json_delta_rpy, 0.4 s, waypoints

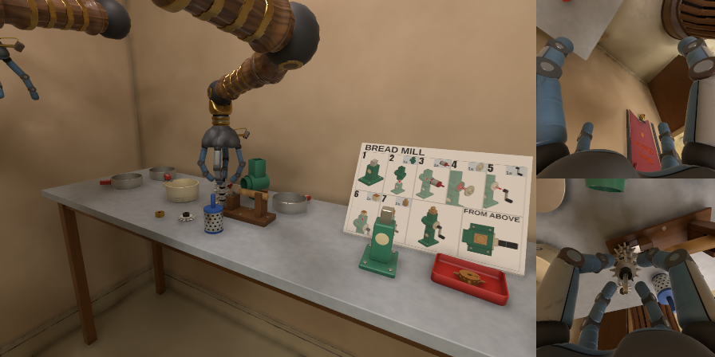R 713 84 128, 0 0 -100, -84 -55 0, 55, tips 0 -37 179, 37 0 179, 0 38 179, -36 0 178. L 279 678 389, 0 0 -100, 0 -100 0, 195, tips 0 110 179, 110 0 179, 0 -110 179, -110 0 179. Camera 77 -555 365, 79 55 -26, 58 -82 3

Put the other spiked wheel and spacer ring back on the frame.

{"right": {"position": {"x": -6.2, "y": 2.0, "z": 55.2}, "rotation": {"roll": -0.1, "pitch": -0.2, "yaw": 0.0}, "grip": 0.30, "thumb": {"thumb_x": 0.0, "thumb_y": -3.0, "thumb_z": 0.0}, "index": {"index_x": 2.0, "index_y": 0.0, "index_z": 0.0}, "middle": {"middle_x": 0.0, "middle_y": 2.0, "middle_z": 0.0}, "ring": {"ring_x": -3.0, "ring_y": 0.0, "ring_z": 1.0}}, "left": {"position": {"x": -0.1, "y": -0.6, "z": 0.4}, "rotation": {"roll": 0.1, "pitch": -0.1, "yaw": 0.0}}}
